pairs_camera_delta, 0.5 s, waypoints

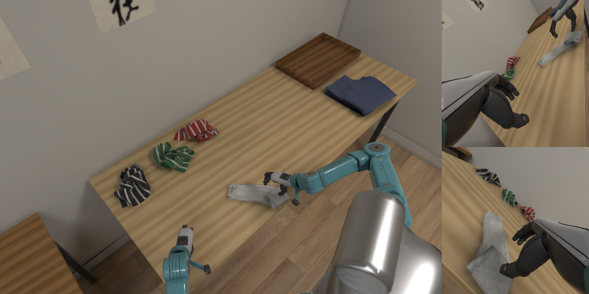R 228 178 1323, -13 52 84, -74 -62 27, 60, tips 15 10 124, 21 85 126, 4 84 125. L -111 345 1076, 1 48 87, 5 87 -48, 46, tips 15 -17 124, 21 -77 125, 4 -77 125. Base. Camera 1223, -2 -63 -78

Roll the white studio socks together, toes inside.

R: position x=+25 y=+23 z=-4 rotation rx=+7.0 ry=-11.9 rz=-0.3 grip=+5 thumb thumb_x=+1 thumb_y=-3 thumb_z=+0 index index_x=+0 index_y=+2 index_z=+0 middle middle_x=+0 middle_y=+3 middle_z=+0 | L: grip=-1 thumb thumb_x=+0 thumb_y=+0 thumb_z=+0 index index_x=+0 index_y=+0 index_z=+0 middle middle_x=+0 middle_y=+0 middle_z=+0 | base forward=+0 left=+0 turn_left=+0.0
